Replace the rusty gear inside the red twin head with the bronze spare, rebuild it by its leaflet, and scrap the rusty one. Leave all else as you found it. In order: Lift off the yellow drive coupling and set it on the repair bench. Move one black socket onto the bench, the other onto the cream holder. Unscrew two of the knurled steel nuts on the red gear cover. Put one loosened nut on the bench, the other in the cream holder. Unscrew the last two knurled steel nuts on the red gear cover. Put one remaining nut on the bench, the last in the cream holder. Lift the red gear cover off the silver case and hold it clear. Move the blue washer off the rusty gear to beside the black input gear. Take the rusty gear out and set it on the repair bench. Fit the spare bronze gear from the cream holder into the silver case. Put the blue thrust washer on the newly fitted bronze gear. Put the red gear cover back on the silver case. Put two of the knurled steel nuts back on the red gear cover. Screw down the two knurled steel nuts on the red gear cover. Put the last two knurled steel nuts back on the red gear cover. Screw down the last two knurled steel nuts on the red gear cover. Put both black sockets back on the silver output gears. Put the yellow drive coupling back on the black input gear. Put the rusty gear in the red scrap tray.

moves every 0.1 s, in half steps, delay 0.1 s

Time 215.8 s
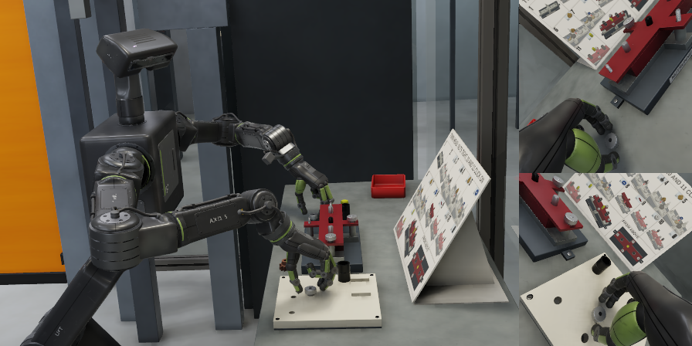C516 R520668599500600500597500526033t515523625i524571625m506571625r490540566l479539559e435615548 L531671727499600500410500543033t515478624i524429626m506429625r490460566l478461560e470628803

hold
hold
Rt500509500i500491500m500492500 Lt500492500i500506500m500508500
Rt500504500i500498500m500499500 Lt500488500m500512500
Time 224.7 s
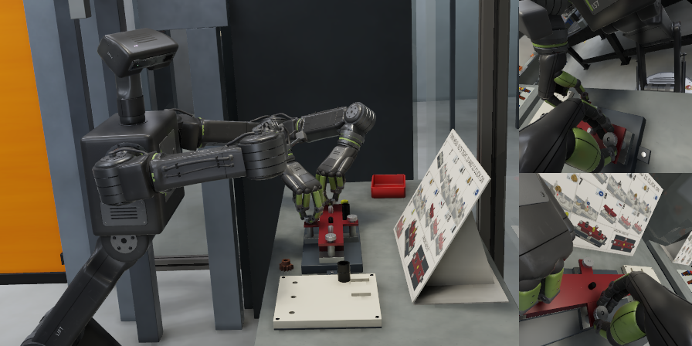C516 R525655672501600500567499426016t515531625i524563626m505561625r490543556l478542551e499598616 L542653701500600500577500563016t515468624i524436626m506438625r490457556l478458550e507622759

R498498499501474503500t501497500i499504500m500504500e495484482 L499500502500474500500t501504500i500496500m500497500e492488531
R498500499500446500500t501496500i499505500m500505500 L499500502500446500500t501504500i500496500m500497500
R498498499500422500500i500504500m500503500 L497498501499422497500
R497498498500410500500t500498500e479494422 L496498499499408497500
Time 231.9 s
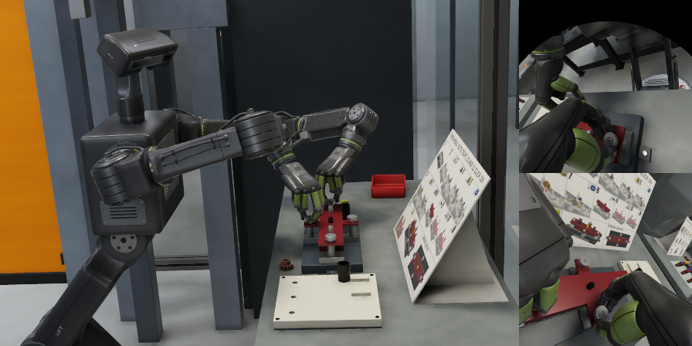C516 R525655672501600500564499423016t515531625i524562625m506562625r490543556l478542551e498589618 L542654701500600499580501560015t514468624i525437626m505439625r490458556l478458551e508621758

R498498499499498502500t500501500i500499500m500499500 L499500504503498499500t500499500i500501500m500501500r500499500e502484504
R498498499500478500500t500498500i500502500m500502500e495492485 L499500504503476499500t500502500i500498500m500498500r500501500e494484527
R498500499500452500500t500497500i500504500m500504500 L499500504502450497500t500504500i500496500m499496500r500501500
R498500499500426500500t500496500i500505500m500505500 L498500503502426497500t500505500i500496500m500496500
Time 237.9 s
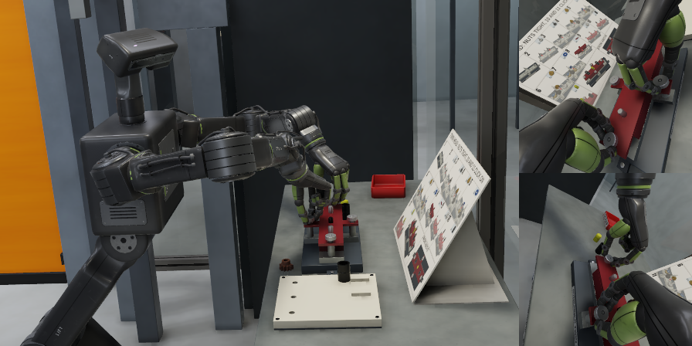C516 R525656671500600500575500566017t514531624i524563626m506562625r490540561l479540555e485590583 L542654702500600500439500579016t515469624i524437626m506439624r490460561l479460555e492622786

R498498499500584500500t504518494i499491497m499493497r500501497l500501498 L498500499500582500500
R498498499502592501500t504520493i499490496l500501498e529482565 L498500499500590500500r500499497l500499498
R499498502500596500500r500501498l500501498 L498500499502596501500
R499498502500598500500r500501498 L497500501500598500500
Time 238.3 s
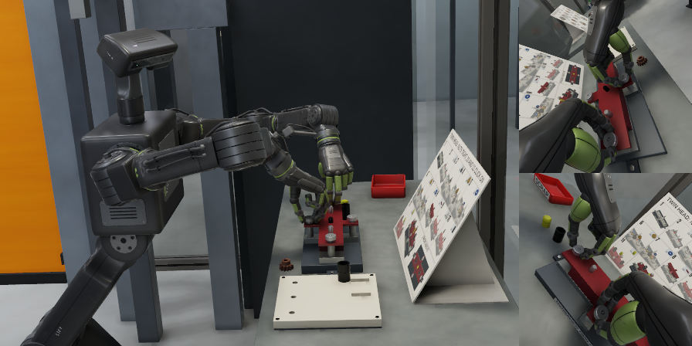C516 R525656671500600501599500514016t514531624i525563625m506562624r490541558l478541552e489588592 L542654701500600500491500600016t515469624i524437626m506439624r490459558l479460553e495623783

R500498500500598500500l500501499e529494591 L497500501500598500500r499499499l500499498
R498498499499598502500 L497500501502598501500
R498498499499588502500r499501499 L499500502502586501500
R498498499499572502500i498492498e512508558 L499500502501570498500i498512496r500499499
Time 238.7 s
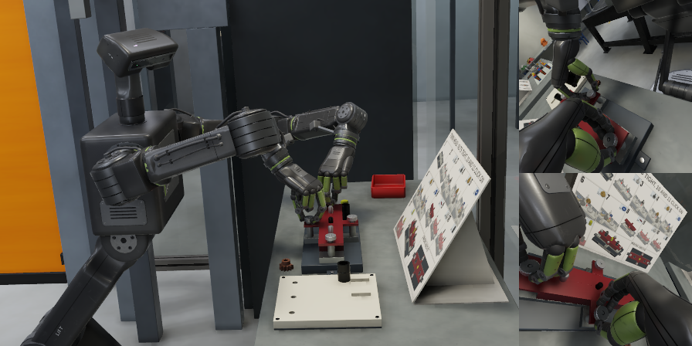C516 R525656672500600501583500444016t513531624i525562625m506561624r490542556l478542551e496586610 L542654701500600500560501580016t514469624i524437626m506439625r490458557l478459551e504623767

R498498499499548502500t502510498i499496499m500497499r500501500 L499498502501546498500t501492498i499506498m500503499
R498498499499522502500t500499500i500501500m500501500r501499500 L499498502503520499500t500501500i500499500m500499500r500501500
R498498499500492500500t500498500i500502500m500502500 L499500502503490499500t500503500i500498500m500498500r500501501
R498500499500462500500t500496500i500504500m500504500 L498500503501462498500t500505500i500496500m500496500
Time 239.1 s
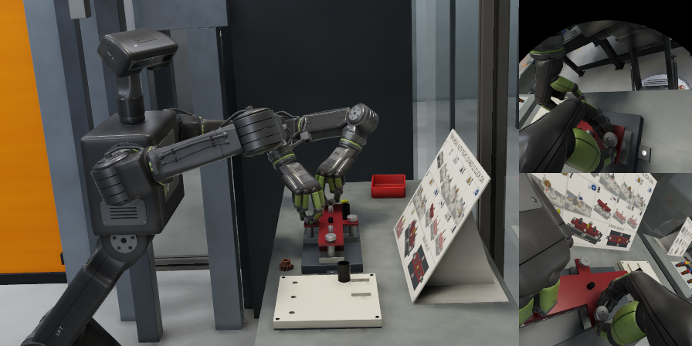C516 R525656672500600500565500424019t513529625i525563625m506563625r490542556l478542551e497588619 L542654701499600500580501560019t514470624i524435626m506437625r490459556l478458551e508621758

R498498499500436500500 L498500503501434498500e477508561
R497498498500416500500m500502500e483490431 L497498501501414498500t500502500
R497498498500406500500t501499500m500501500r500500502l500499501 L497496498499404497500
R498498496500404500500i500501500m500501500r499501504l501498503 L497496498499400497500
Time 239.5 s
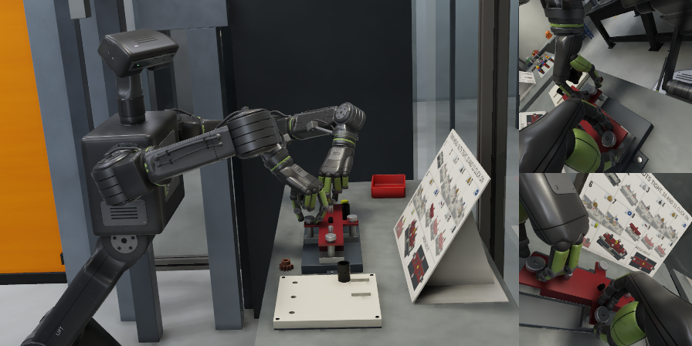C516 R525656672500600500597500475025t513526624i525566625m506566625r491541557l478541551e494586604 L542654702500600501531499595026t514474624i524432626m506433625r490459557l478458551e501623774

R498498496500404500500t502500500i499501500r499499504l501498506e470512411 L498496499499400497500i500499500r500500501l500501501
R499498497500402500500m501501501 L497496498499402497500t501500500m500499500r500501504l501503503
R499498497503408499500m501501501r500498504e467512430 L497496498497408498500i500500499l500502505
R499498497503416499500l500500502 L497496498497416498500r500501506
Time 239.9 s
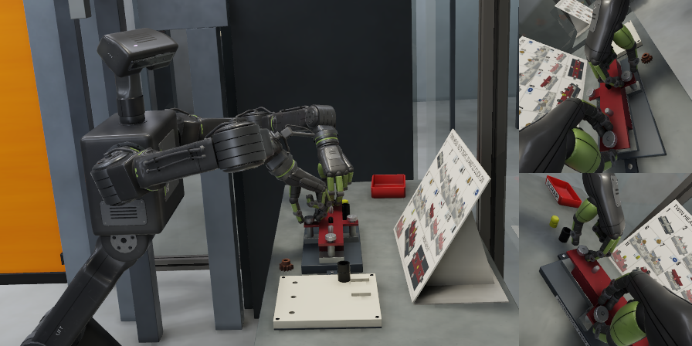C516 R525656672500600499592500538026t515526624i524567625m506567625r490540561l479539557e489588591 L542654702500600501467499594027t514474624i524431626m506433625r490460559l479461553e495622783

R498496499501422498500r500500502l500500502e480502468 L497496498499422497500l500500502
R500498500502428501500r500500502 L497496498499428497500r500499503l500499503
R503498499502432501500r500500502l500500501 L498496499498430499500i500501500r500500502
R501498498501436498500t500505500i500496500m500494500r500501502e507550490 L498496499500434500500t501497500i500507500m500505500r500500502l501500503
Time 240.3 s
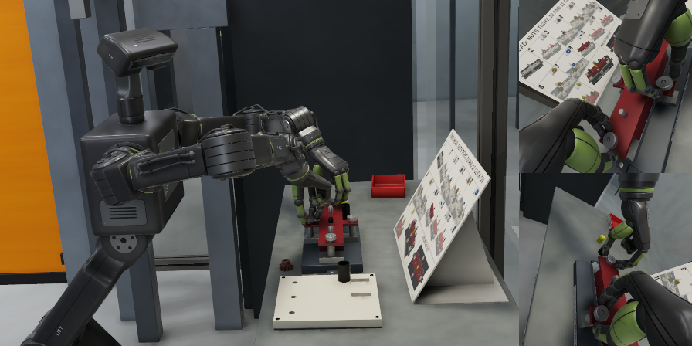C516 R525656672500600500557500582027t515526624i524567625m507568626r490540564l478539559e485589583 L542654702500600500421500561026t514474624i524432625m506432625r490460564l478460557e493621786

R499498497501438498500 L498496499500438500500i499504500
R498498499500446500500t500505500i500495500m500494500 L497498498500448500500i499504500m500505500e521492475
R497498501500470500500t500501500i500499500m500499500 L497498498500472500500t500501500i500502500
Rt501508498i499496499m500496498r500500499 Lt501493499i500504499m500502499r500500499l500500499
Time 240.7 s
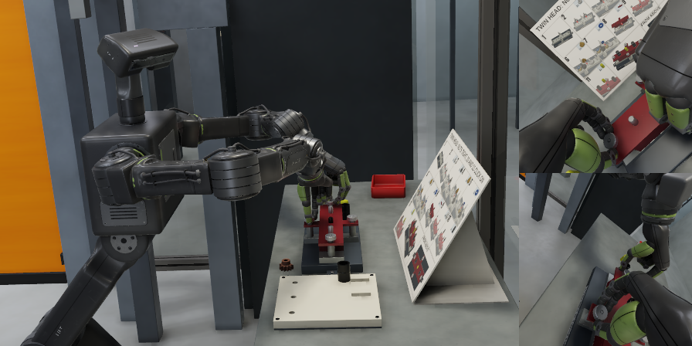C516 R526656672500600500518500598019t515529625i524565626m507562626r490541566l478539559e487599582 L542654702500600500403500524020t515472624i523436625m506438625r490460566l479461559e497620781

Rt501515495i499493498m499494497r500500497l501500497 L497498501500498500500t502486496i499506498m500505497r500500497l500500497
Lm500504498
Rt501514496i499492498m500493498r500500497 L498498499t501487496i499507498m500505498r500500497l501499497
R497498501500508500500r500500497l501501498 L498498499500508500500r500500497l501499498
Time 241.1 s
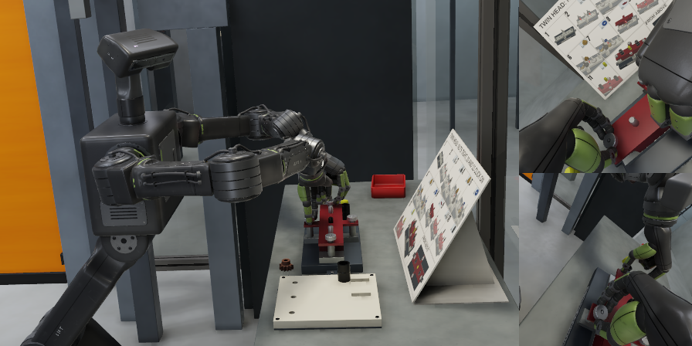C516 R526656672500600500517500599017t515531624i524564626m506561625r490540563l479539557e487600582 L542654702500600500402500522017t515470624i524437625m506439624r490460563l479461556e497620781

R497498501500530500500l501501498 L498498499500530500500l501499498
R497498498500550500500r500500497l500500498 L498498499500550500500t501488497r500500497l500500498
R497498498500560500500l500500498 L498498499500562500500l500500498
R496500499500564500500t502516495m499493496r500501497l500500498 L498498499500566500500r500499497l500500498
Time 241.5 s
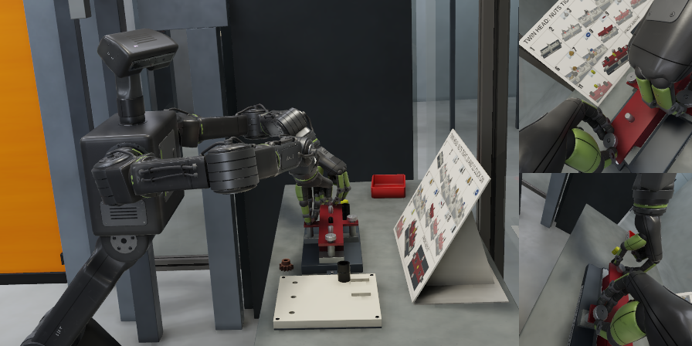C516 R525656671500600500548500588017t514531624i524564626m507561626r490540560l479540554e485593581 L542654702500600500415500552017t515470624i524438625m506439624r490460560l479460553e494620785

R496500499500568500500t503518494i499491497m499492496l500501498e503474517 L498498499500568500500t502486496i498507498l500499498
R497498501500574500500t503520493i498490497m499491496r500501498 L497500501500572500500t502484495i498508497m499506498r500499498
R497498501502578501500r500501498l500501499 L497500501500576500500t502482494i498510497m499507497r500499499l500499499
R497500501502586501500l500501499e525486550 L499500502502584501500
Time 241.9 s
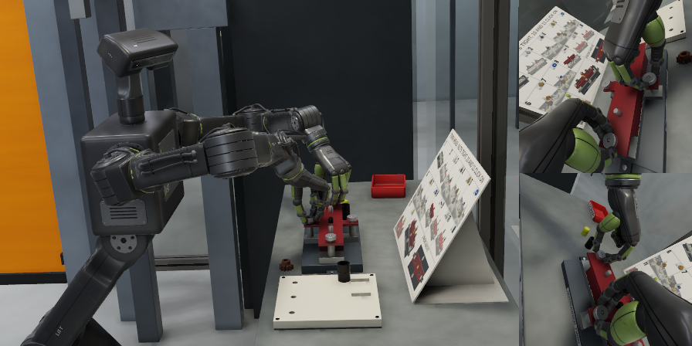C516 R525656671500600500582500557016t514531624i524563625m506561625r490541557l478541552e485589584 L542654701500600500447500585016t515470624i523437625m506439624r490459557l479459552e492620787

R497500501499594502500r499501499 L500500500502594501500t501483495r499499499
R499498502499596502500 L500500500500596500500r499499499
R499500502500598500500e532488590 L500500500500598500500
R500500500500598500500 L500500500500598500500
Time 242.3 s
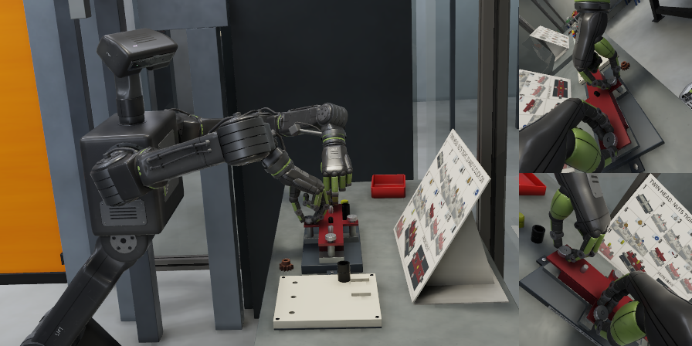C516 R525656672500600501600500491016t514531624i523563625m506561625r490542556l478542551e491586597 L542654701500600500514500599016t516469624i524437625m505439624r490458556l478458551e498622779

R500500500499598502500 L500500500502596501500
R498500499499586502500e518510574 L499500502502584501500
R498500499499568502500t504518495i499493498m500493498r500501500 L499498502502568501500t500486496i499510497m500506498r500499499
R498500499499542502500t502508498i500497499m500497499 L499498502501542498500t500494499i499504499m500503499
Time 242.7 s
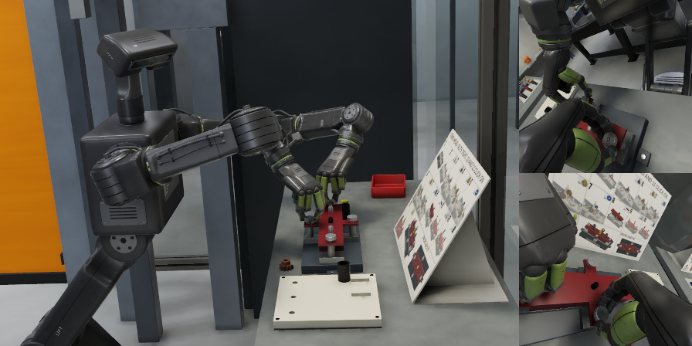C516 R525656672501600501573500431016t513530624i523562625m506560625r490542556l478542551e496586615 L542654701499600499573501569016t515469624i524437625m505439624r490458556l478458551e506621763

Rt500499500i500501500m500501500r500499500 Lt501501500i500499500m500500499r500501500
R497500501499486502500t500498500i500503500m500503500r500499500 L499500502501484498500t501503500i500497500m500498500r500501500
R497500501499458502500t501496500i500505500m500505500 L499500502503456499500t501503500i500497500m500497500
R498498499499432502500i500504500e488488449 L499500502501430498500e476508563
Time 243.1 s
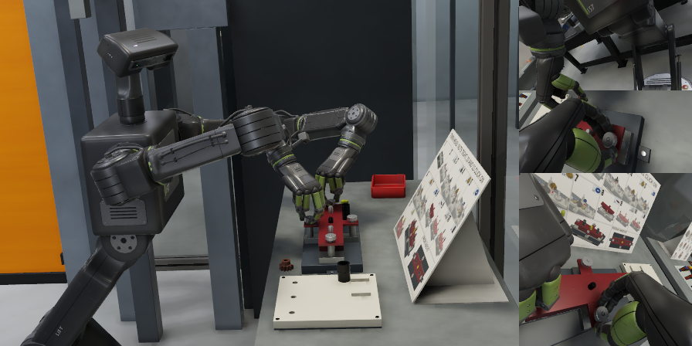C516 R525656672501600500571500429021t513528624i523564625m506563625r490542556l478542551e497587618 L542654701500600500575500566021t516471624i524434626m505436625r490458556l478458551e507621759

R497498498500412500500i500502500 L497498501501410498500t500501500
R497496498500404500500t501500500i500501500m500502500r500500503l501498502e478498414 L496496499499402497500
R498496496500404500500m500502500r500499504l501497503 L497496498499400497500
R499498497501404498500r500499507l500499504e469512413 L497498498498400499500m500502499
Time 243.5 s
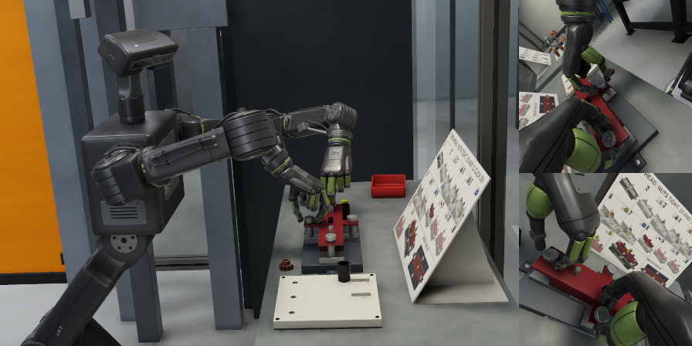C516 R525656672500600499600500496027t514525624i524567625m506567625r490541559l479540553e492586599 L542654702500600501510499600024t516472624i524432626m505434625r490458556l478458551e498622778

R499500497501404498500t501500500l500499503 L498498496498402499500m500501499
R499496497501410498500r500500504 L497494498498410496500
R499496497502418501500r500500502l500500502e475502455 L497494498498420496500m500499501r500500502l500501501
R499498497502426501500r500500502l501500502 L497496498498426499500t499501500m501498501r500501504e496506502
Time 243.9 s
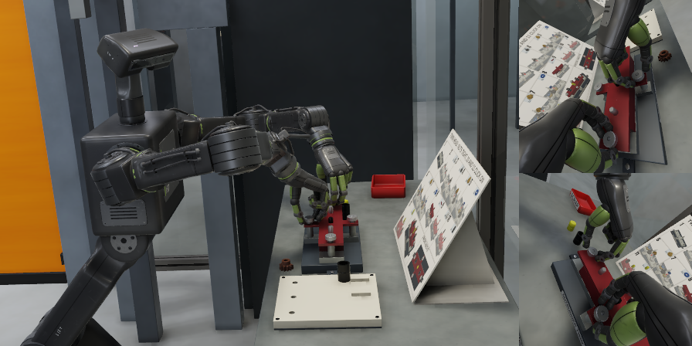C516 R525656672500600499584500554027t515525624i524568625m506568625r490541564l478539556e487589587 L542654702500600501451500587023t516472624i524432626m505435624r490458556l478458551e493621786

R500496500503430499500m501500500 L497498498498430499500m501498501r500499505l500502505
R500498500503434499500l501500502 L497498498498434499500t499502501r500501506l500501504
R501496498501436498500t500505500i500496500m500495500l500500502 L498496499500436500500t500497501i500506500m500504501r500501506l501501507
R501498498500438500500m500495500 L498496499500438500500m500504500
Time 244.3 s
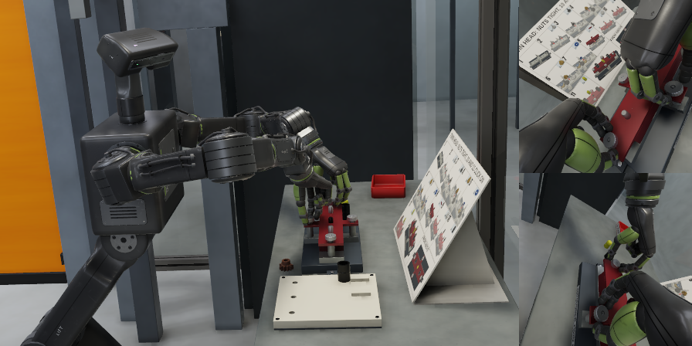C516 R525656672500600500546500589027t515526624i524567625m507567625r490541566l479539558e485591582 L542654702500600500414500551026t515474624i524433626m506433625r490459563l478460556e493622785

R498498499500448500500t500505500i500496500m500495500 L497498498501448498500t500494500i500506500m500505500
R497500501500468500500t500504500i500501500m500496500 L497498498501470498500t500496499i500502499m500501499
R498500499500496500500t500505499i500497499m500498499 L498498499500496500500t502489497i499505498m500503498r500500499l500500498
R497498498500528500500t501512496i499493498m500495497r500500497l501501498 L498498499500526500500t503484495i499507497m500505497r500500497
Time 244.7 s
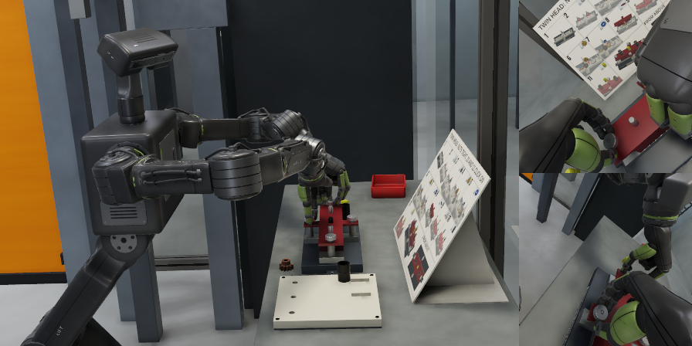C516 R526656672500600500517500599019t515530625i524566625m506562626r490541566l478539559e487599582 L542654702501600500403501523019t514471625i524437626m506438625r490460566l479461560e497622780

R496498499498550499500t501513495i499492498 L498498499502550501500t503488497i499505499m500504499l501500497
R497498501500560500500t502513496i499492498m499493498r500500497l501500497 L500498500502562501500t502486496i499506498m500504499r500500497l501499497
R497498501501564498500r500500497l500500498e495462508 L498498499499566502500r500500497
R498498499500568500500t503514496l500500498 L498498499499568502500t501484495i499508497m500505498r500500497l500500498
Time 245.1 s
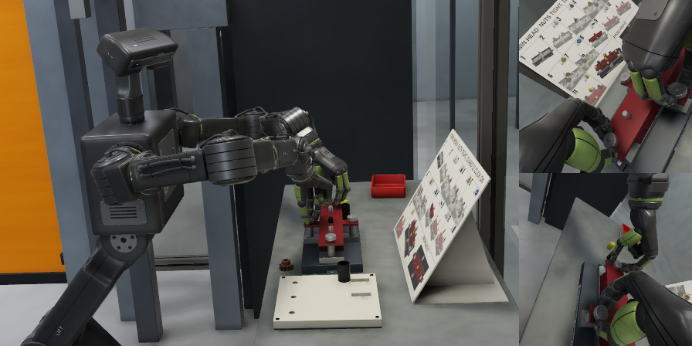C516 R525656671500600500552500585017t514531624i524564625m506561625r490540563l479540557e485592582 L542654702500600501418500557017t516470624i524437625m506439624r490460562l479460556e494622784

R498498499502572501500t503515496i498493498m500494497r500500497l500500498 L498498499500570500500t501483494i498509497r500500497l500500498
R497498501502574501500t503517495i498492498m500493497l501501498 L498498499500574500500t501481493i498510497m499507497l500500498
R497498501500582500500t503519494i498491498m500493497r500501497l501501498 L498498499500582500500r500499497l500499498
R497498501500592500500t503520494i499490497l500501498 L500498500500590500500t501482494l500499498
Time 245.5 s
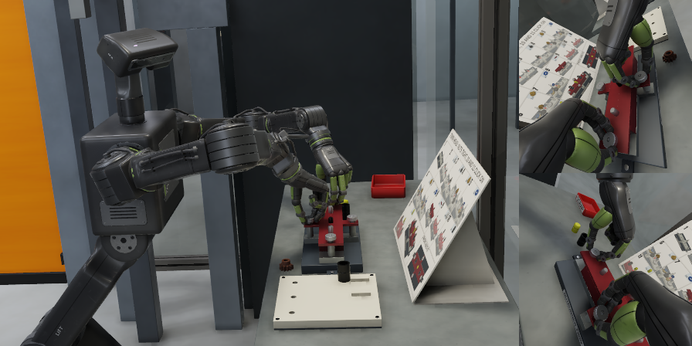C516 R525656671500600500589500546016t514531624i524563625m506561625r490540560l479540554e486587586 L542654701500600501460499592016t516469624i524437625m506439624r490460559l479460554e493623786

R497498501500598500500r500501497l500500498e533486581 L500498500499596502500l500499498
R499500502500598500500l500500498 L498498499500598500500
R499500502499598502500t504520493i498491497r500501498l500501498e528494592 L498498499500598500500t500482494i498511496r500499499l500499499e544490426
R500498500501598503500 L500498500502598501500t500483495m501506498
